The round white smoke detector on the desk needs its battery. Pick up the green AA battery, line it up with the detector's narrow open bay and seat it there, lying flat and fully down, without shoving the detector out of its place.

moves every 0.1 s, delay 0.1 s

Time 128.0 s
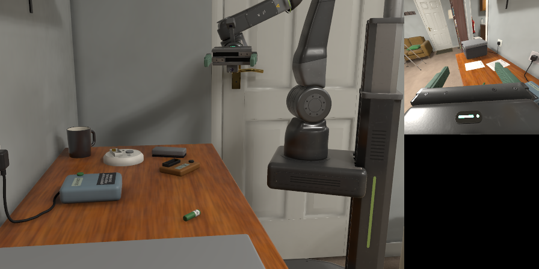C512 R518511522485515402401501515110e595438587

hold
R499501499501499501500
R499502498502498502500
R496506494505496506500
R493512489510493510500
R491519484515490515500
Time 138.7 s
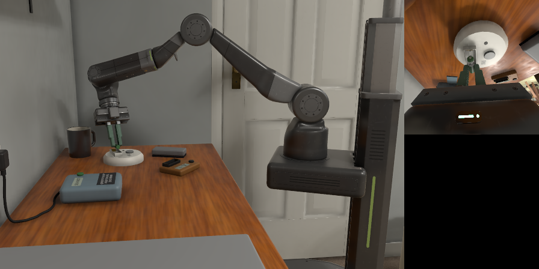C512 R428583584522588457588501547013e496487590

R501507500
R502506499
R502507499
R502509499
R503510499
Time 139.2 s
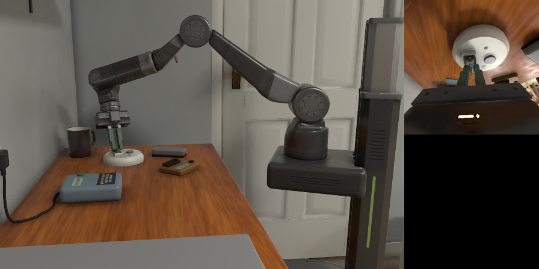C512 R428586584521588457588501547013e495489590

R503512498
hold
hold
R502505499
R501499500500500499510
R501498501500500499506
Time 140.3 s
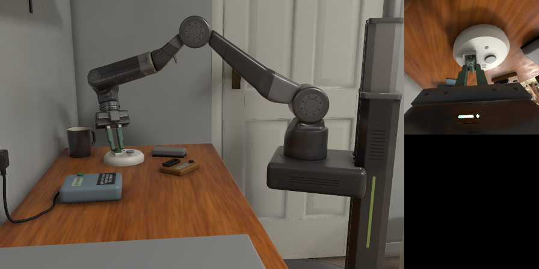C512 R428586584522587457588500547019e495489590

R501493501
R500488501
R500488501
R501492501
R501496501
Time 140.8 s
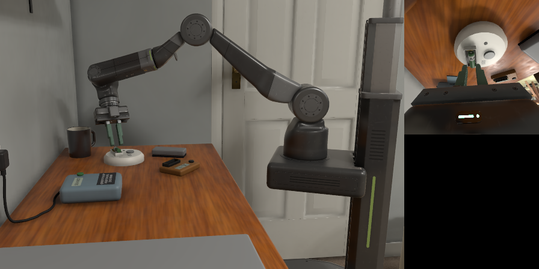C512 R428582584522587457589500547019e496488591

hold
hold
R501499500500500500481
hold
hold
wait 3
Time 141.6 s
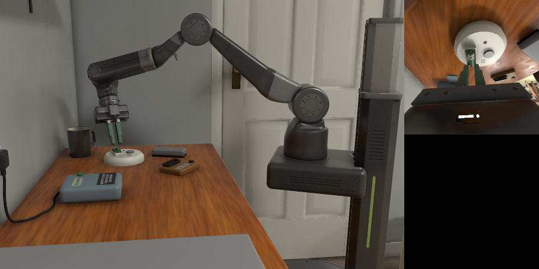C512 R428581584523587457588500547013e496487591

R501500500
R501503500
R501506500
R501508500
R502508500
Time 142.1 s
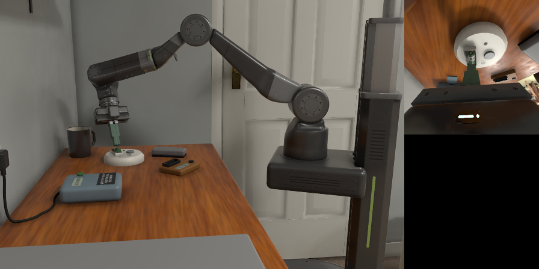C512 R428583584523587457588500547000e496488591

R503508499
R503512499
R503514499
R504516499
R504519499
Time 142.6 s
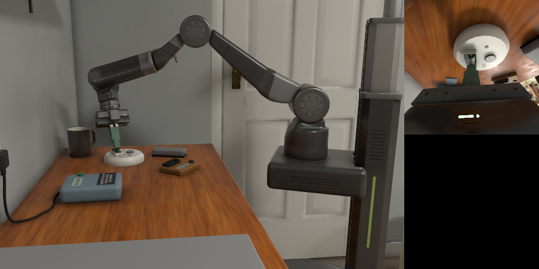C512 R428585584522587457588501547000e495489591

R504521499
R504522499501500499500
hold
hold
R504517499
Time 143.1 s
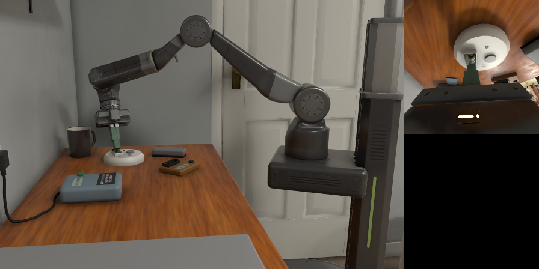C512 R428585584521587456588502547000e495489591

R503511499
R502504500
R501496500
R502488501
R503479500500500500540
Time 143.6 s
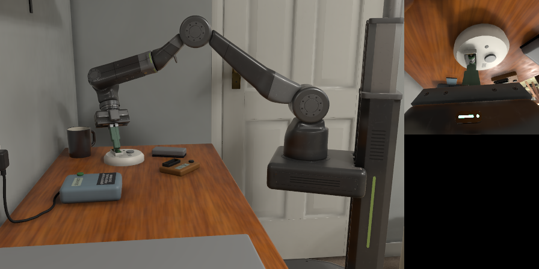C512 R428585584522587457588500547000e495489591

R507473500500500500540
R510471500500500500540
R515470500500500500540
R518471500500500500540
R518476500500500500540
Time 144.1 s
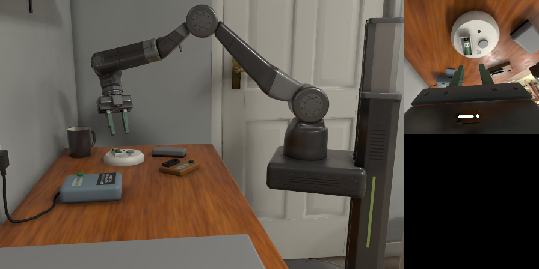C512 R432571584522587457588500547044e502480590

R517483500500500500540
R512490500500500500526
R507495500
R503498500
hold
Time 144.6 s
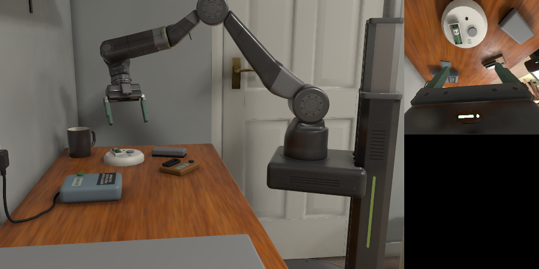C512 R439563584522587457589501546110e509471590

hold
hold
hold
hold
hold
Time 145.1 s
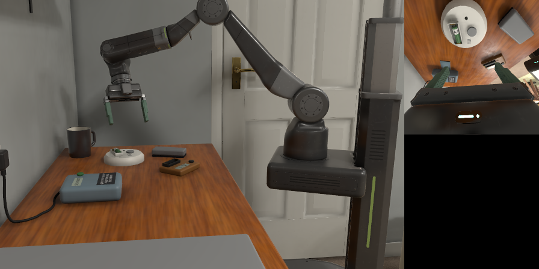C512 R439563584522587457589500547110e509471590

hold
hold
hold
hold
hold
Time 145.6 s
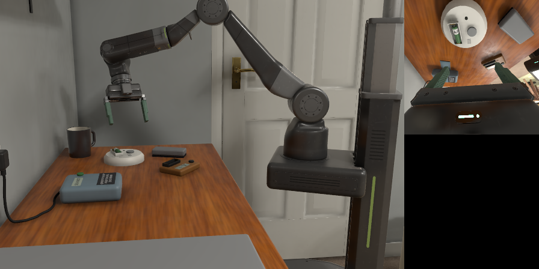C512 R439563584522587457589500547110e509471590

done
